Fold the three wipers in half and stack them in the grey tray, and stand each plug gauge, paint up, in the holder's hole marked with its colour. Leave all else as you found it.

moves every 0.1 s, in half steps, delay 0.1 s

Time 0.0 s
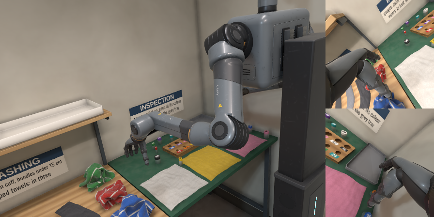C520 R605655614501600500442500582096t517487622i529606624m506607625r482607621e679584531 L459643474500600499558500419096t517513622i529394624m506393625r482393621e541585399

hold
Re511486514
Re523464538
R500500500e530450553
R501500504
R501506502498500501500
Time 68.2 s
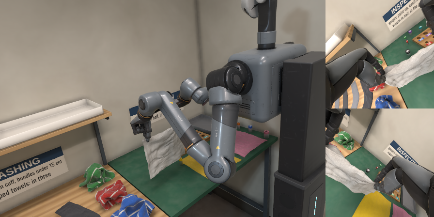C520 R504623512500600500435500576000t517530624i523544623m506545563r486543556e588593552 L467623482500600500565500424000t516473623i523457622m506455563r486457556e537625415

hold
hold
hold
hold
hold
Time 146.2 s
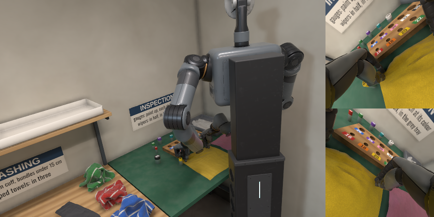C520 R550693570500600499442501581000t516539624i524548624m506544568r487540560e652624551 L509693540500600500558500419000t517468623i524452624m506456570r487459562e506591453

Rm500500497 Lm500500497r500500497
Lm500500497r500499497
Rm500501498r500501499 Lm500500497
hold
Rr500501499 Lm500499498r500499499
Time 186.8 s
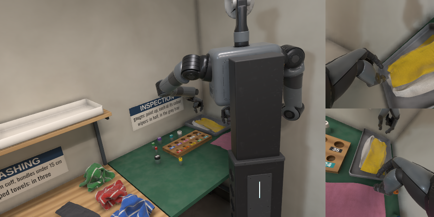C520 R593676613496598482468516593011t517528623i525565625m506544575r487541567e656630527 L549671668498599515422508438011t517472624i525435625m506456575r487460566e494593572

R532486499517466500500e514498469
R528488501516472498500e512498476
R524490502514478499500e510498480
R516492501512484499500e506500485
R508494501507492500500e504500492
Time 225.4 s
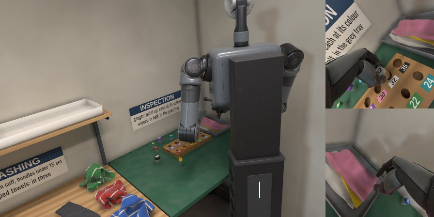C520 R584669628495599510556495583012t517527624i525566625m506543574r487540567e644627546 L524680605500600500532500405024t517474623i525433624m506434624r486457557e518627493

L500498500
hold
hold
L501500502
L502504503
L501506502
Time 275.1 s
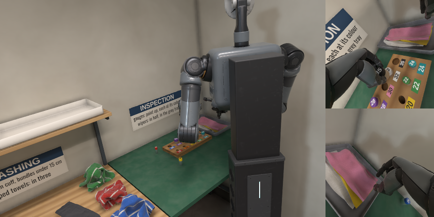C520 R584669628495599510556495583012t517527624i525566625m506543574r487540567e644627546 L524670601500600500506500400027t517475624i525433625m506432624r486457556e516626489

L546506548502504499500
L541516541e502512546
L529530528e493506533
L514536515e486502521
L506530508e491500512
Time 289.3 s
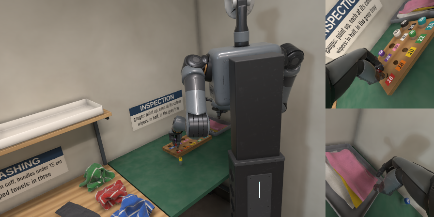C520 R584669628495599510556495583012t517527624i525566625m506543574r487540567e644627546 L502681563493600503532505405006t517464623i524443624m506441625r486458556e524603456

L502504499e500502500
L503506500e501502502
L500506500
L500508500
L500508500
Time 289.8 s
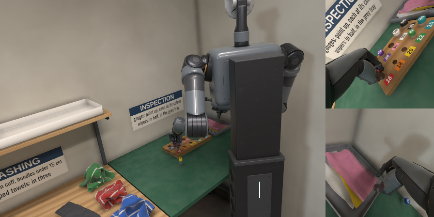C520 R584669628495599510556495583012t517527624i525566625m506543574r487540567e644627546 L502683563493600503532505405006t517464623i524443624m506441625r486458556e524603456

L500508500
L500506500
L500506500
L500504500
L500504500
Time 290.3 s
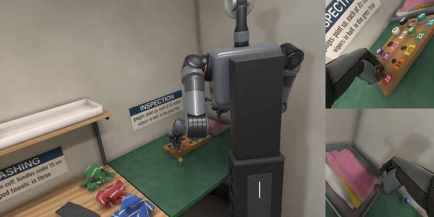C520 R584669628495599510556495583012t517527624i525566625m506543574r487540567e644627546 L502685563493600503532505405006t517464623i524443624m506441625r486458556e524604457

hold
hold
L500500500
hold
Lt500483494m500512494
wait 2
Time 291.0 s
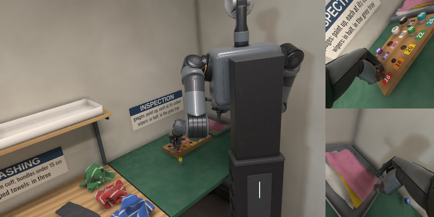C520 R584669628495599510556495583012t517527624i525566625m506543574r487540567e644627546 L502686563493600503532505405006t517464623i524443624m506441625r486458556e524605457

Lt500491498i500504499m500506498
Lt501500500i500499500m500500501
Lt500501500m500499500
Li500498500m500498500
Lt500501499i500498500m500498499
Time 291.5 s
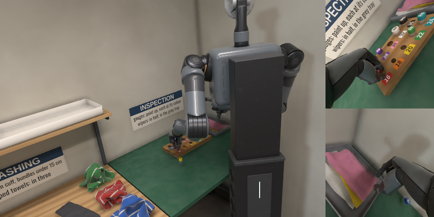C520 R584669628495599510556495583012t517527624i525566625m506543574r487540567e644627546 L502686563493600503532505405010t517467624i525441624m506440626r486458556e524605457

Lt500502499i500497500m500497499
Lt500508500i501491500m500492499r500501504
Li501492500m500493499r500502506
Lm500496500r500502507
Lr500501506
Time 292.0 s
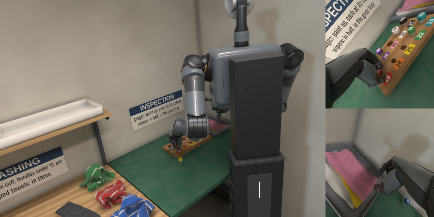C520 R584669628495599510556495583012t517527624i525566625m506543574r487540567e644627546 L502685563493600503532505405025t517473624i525433624m506432624r487459561e524605457

L500496500r500500504
L502490499r500500503
L502478496
L501464492
L501464474
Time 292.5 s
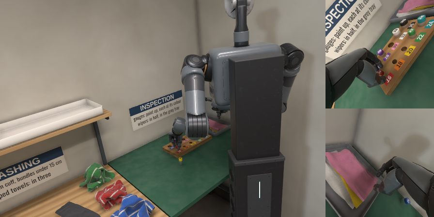C520 R584669628495599510556495583012t517527624i525566625m506543574r487540567e644627546 L502682562493600503532505405027t517475624i525432624m506432625r487460567e524603456

L503476450
L503488450e500450467
L502496473e462464483
Le432476496
Le422478503
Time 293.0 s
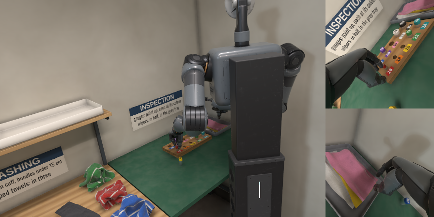C520 R585669627494599510556495583012t517527624i525566625m506543574r487540567e644627546 L503677553493600503532505405027t517475624i525432624m506432625r487460567e522593449

L500502500e422476509
Le422474516
Le421474522
Le420472527
Le418470534
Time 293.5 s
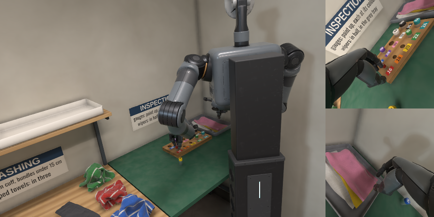C520 R584669628495599510556495583012t517527624i525566625m506543574r487540567e644627546 L503677553493600503532505405027t517475624i525432624m506432625r487460567e501586453

L500500500499500498500e419468541
Le422468549
L500500500e425468557
Le427466565
Le433468571
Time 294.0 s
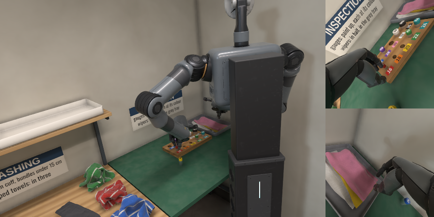C520 R584669628495599510556495583012t517527624i525566625m506543574r487540567e644627546 L503678554493600503531505405027t517475624i525432624m506432625r487460567e480578464

Le439468576
L502500499e448470577
Le455472579
Le464476575
Le471478572
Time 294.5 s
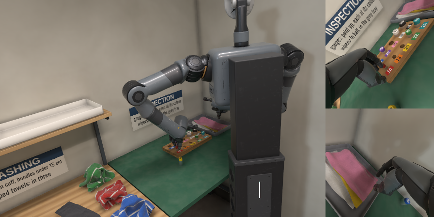C520 R584669628495599510556495583012t517527624i525566625m506543574r487540567e644627546 L503677554493600503531505405027t517475624i525432624m506432625r487460567e465570484

L499500498e478480567
L498500494t500503500i500497500m500497500e484482555
L501500469498500497500t500505500i500495500m500495500e490476533
L505500441495500494500
L505498426496500491500
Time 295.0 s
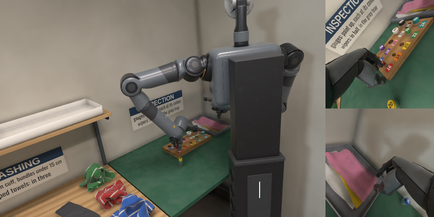C520 R584669628495599510556495583012t517527624i525566625m506543574r487540567e644627546 L503677549495600502532504405033t517478624i526428624m506428625r487460567e460565500

L505500426497500492500
L504504439
L504508452499500498500
L502508466
L503508478
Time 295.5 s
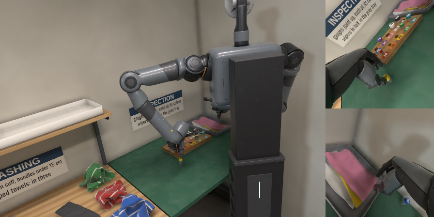C520 R584669628495599510556495583012t517527624i525566625m506543574r487540567e644626546 L504678533499600500532501405036t517480624i526427624m506427625r487460567e460560497

L502506489
L500504497
hold
L500502503
hold
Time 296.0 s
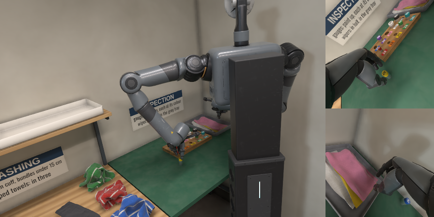C520 R584669628495599510556495583012t517527624i525566625m506543574r487540567e644626546 L504680531499600500532500405036t517480624i526427624m506427625r487460567e460561495

L500500500
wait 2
L501504502
L502510503
L504516505
L502522503499500498500
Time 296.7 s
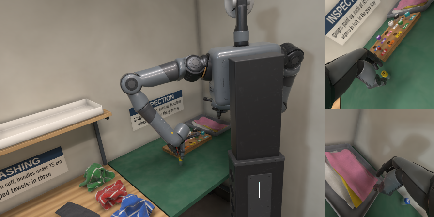C520 R584669628495599510556495583012t517527624i525566625m506543574r487540567e644626546 L504681531499600500532500405036t517480624i526427624m506427625r487460567e461562495

L502526503
L501526502
L500520500
L499512498
L500506500
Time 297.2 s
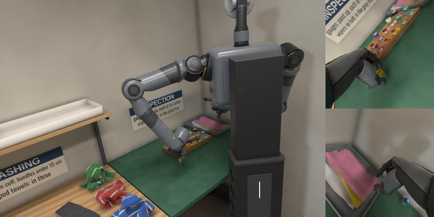C520 R584669628495599510556495583012t517527624i525566625m506543574r487540567e644626546 L505687532500600500532500405036t517480624i526427624m506427625r487460567e462568492

L500502500
hold
Lt500495500i500502500m500503500
Lt500493500i500504500m500505500
Lm500505500
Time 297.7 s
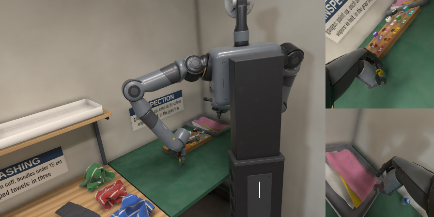C520 R584669628495599510556495583012t517527624i525566625m506543574r487540567e644626546 L505688532500600500532500405033t517478624i526428624m506428625r487460567e462569492

Lt500495500i500504500m500506500
Lt500496500i500504500m500506500
Lt500496500i500504500m500506500
Lt500496500i500504501m500506500
Lt500495500i500504501m500506500
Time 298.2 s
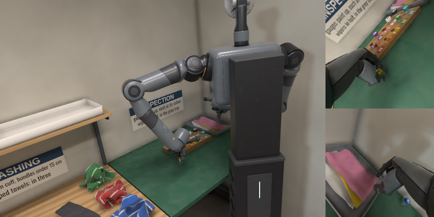C520 R584669628495599510556495583012t517527624i525566625m506543574r487540567e644626546 L505688532500600500532500405018t517470624i525434624m506437625r487460567e462569492

Lt499500500i500505500m500501500
Lt500501499i499507499m500500499
Li499507499
Li500504500
Lt501490498i500502499m500504499r500500499
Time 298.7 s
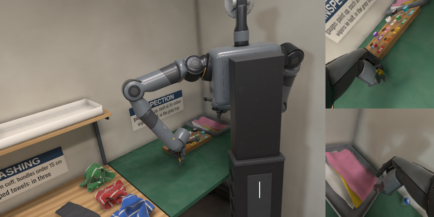C520 R584669628495599510556495583012t517527624i525566625m506543574r487540567e644626546 L505688532500600500532500405015t517472624i525441625m506439625r487460567e462569492

Lt501483496i500503498m500507498r500500497
Lt502478494i500506497m500509497
Lt501484496r500500497
Lt501489497i500506498m500508496r500500497
Lr500500497
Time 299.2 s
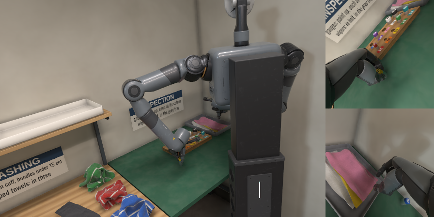C520 R584669628495599510556495583012t517527624i525566625m506543574r487540567e644626546 L505688532500600500532500405011t517467623i525441624m506439625r487460563e462569492

Lr500500497
Lm500508497r500500497
L500492500
L501482502i500505498r500499498
L502468503
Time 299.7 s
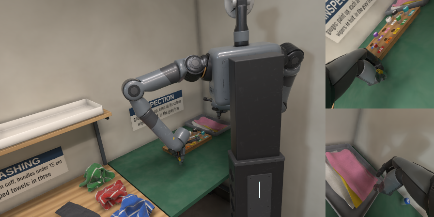C520 R584669628495599510556495583012t517527624i525566625m506543574r487540567e644626546 L505687532500600500532500405011t517468623i525441624m506439625r487460559e462568492

L506458511
L512458529t500487496r500499499
L521466547t501485495i500506498m500509496
L526478561500502500500t501484495i499507498m500510496r500499499
L526490568503506500500t501483494m500511495r500499499
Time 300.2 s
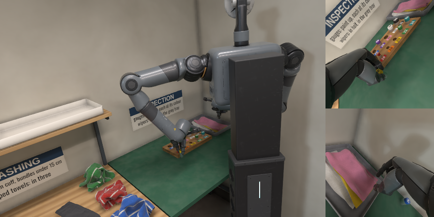C520 R584669628495599510556495583012t517527624i525566625m506543574r487540567e644626546 L508677539500600500532499405011t517468623i525441624m506439625r487458557e460562496

L526496568503508500500
L529496568500508500500e500536517
L530496570500510500500
L529498568500510500500
L527498570500508500500
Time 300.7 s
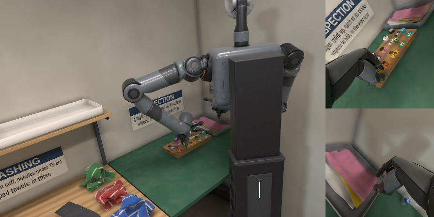C520 R584669628495599510556495583012t517527624i525566625m506543574r487540567e644627546 L515676558500600500524500403011t517467623i525441624m506439625r486457556e460571499

L527498570502508499500
L528496567502508499500
L525498564500506500500
L522504556
L518510544
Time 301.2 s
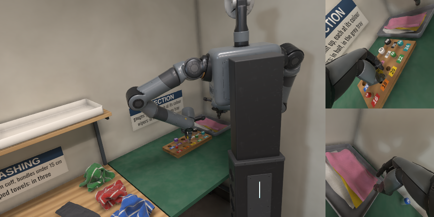C520 R584669628495599510556495583012t517527624i525566625m506543574r487540567e644627546 L522676576500600500518500402011t517467623i525441624m506439625r486457556e462583505

L512512529e509528518
L506512515e505518514
L502508506e504510505
L501504502e503504500
hold
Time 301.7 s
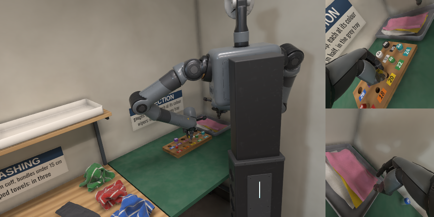C520 R584669628495599510556495583012t517527624i525566625m506543574r487540567e644627546 L524679582500600500518500402011t517467623i525441624m506439625r486457556e465590509

hold
hold
L501500502502500503500
L502504503503500508500
L502506503503500508500
L501506502
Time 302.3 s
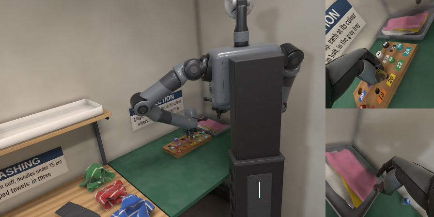C520 R584669628495599510556495583012t517527624i525566625m506543574r487540567e644627546 L525680582497600502518502402011t517467623i525441624m506439625r486457556e466592509

L502506499501500502500
L502506499t501484495m500512494
L500504500
L500504500
L500504500
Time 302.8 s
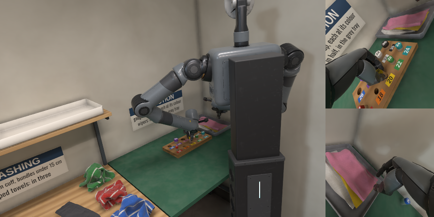C520 R584669628495599510556495583012t517527624i525566625m506543574r487540567e644627546 L525682582496600503518503402011t517468623i525441624m506439624r486457556e467594509

L500506500
L500506500
L500506500
L500508500
L500508500
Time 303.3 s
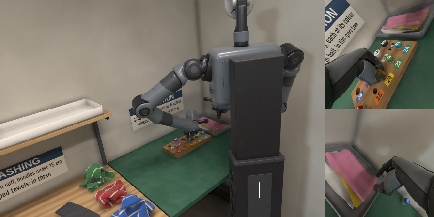C520 R584669628495599510556495583012t517527624i525566625m506543574r487540567e644627546 L525684582496600502518503402011t517468623i525441624m506439624r486457556e467595509

L500506500
L500506500
hold
L501502502
L501502502
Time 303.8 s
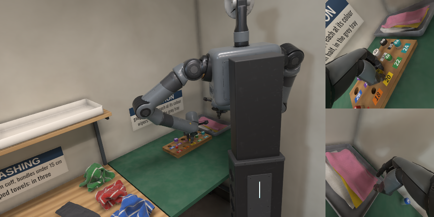C520 R584669628495599510556495583012t517527624i525566625m506543574r487540567e644627546 L525685582496600502518503402011t517468623i525441624m506439624r486457556e468596509

L500502500
hold
hold
R497492502 Lt500492498i500503499m500506497
R492480506502498499500 Lt500499500i500501500m500501500
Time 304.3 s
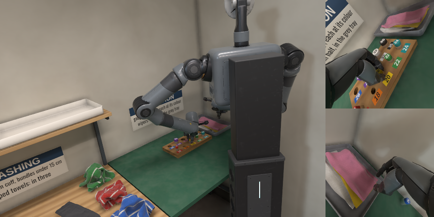C520 R584669628495599510556495583012t517527624i525566625m506543574r487540567e644627546 L525686582496600502518503402011t517468623i525442624m506439624r486457556e468596509

R484464512504494499500 Lt500501500i500499500m500499500
R478452517506492498500 L500502500t500501500i500498500m500498500
R471438522508492497500 Lt500502500i500497500m500498500
R468426527508492497500 L500500500t500502500i500497500m500498500
R466420528508490497500e480480540 L500492500t500507499i501491500m500492499r500501504
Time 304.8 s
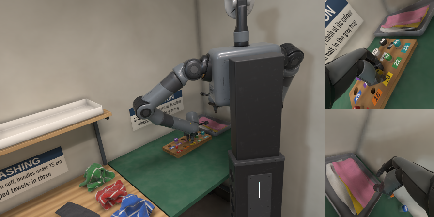C520 R579657632496599514551490586012t517527624i525566625m506543574r487540567e641625550 L525686582496600502518503402016t517471624i525439624m506437625r486457556e468596509

R463420528508488497500e480476543 L502480499t500506500m500493500r500501505
R463420528508488497500e477476540 L506466501m500495500r500501505
R465420527509490496500e473474538 L514458502r500501505
R465420527510490497500e473472538 L538464507r500501505
R463418528509490498500e473468538 L561476514r500501504
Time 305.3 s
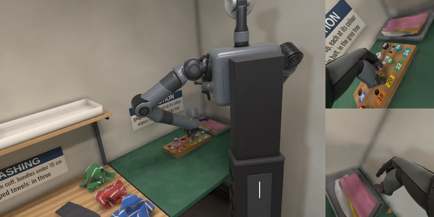C520 R569635640497598522541481589012t517527624i525566625m506543574r487540567e635619561 L527678583496600503518503402030t516477624i526431624m506430624r487459563e467594509

R466420528508490497500 L572490523499500498500
R466420528509488496500 L574496529t500501500i500497500m500498500e541560534
R466420528510488497500 L577498532499500496500r500500501e545558539
R463420528509490498500e481452544 L575498533501500494500e548554537
R463420528508490497500e486442551 L573498533501500494500e551550537
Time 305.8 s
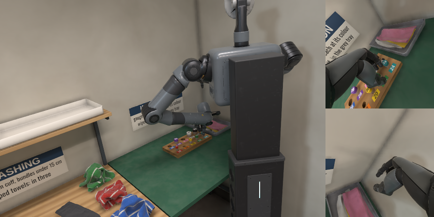C520 R559613648497596529532473591012t517527624i525566625m506543574r487540567e627609571 L547676590498600502519502402033t516478624i526428624m506428625r487460567e476608516

R466420528509490496500e481444542 L571498534501498494500e552544539
R466422528510490497500e480446533 L572498536501498494500e555540539
R466424525509490498500e487438535 L572498536500500493500e557534539
R471432522506490498500e490444530 L572500536500500493500e557530539
R477444520506492498500e488456521 L572500536501498494500e559526541
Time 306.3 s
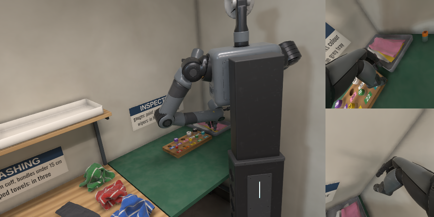C520 R550592656498593536522465591012t517527624i525566625m506543574r487540567e622594582 L566676599504600502520501402034t516478624i526428624m506428625r487460567e490619527

R482462513504494499500e492470513 L571498537501498494500
R489474508e498476511 L572498539501500494500
R497488502503498500500 L571498537499500496500
R500496500 L572498536499500496500
R500500500500500500500 L572498536
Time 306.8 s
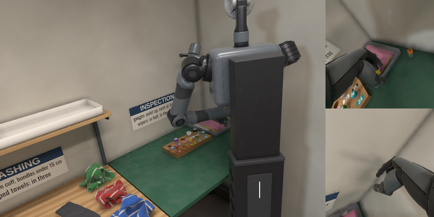C520 R547584658497592539518462591012t517527624i525566625m506543574r487540567e621585586 L586676610508600502521500402034t516478624i526428624m506428625r487460567e507625538

R500500500 L571500534502500496500
L571500534
L569502531e563492537
L560508527e557488532
L548516521e547490522
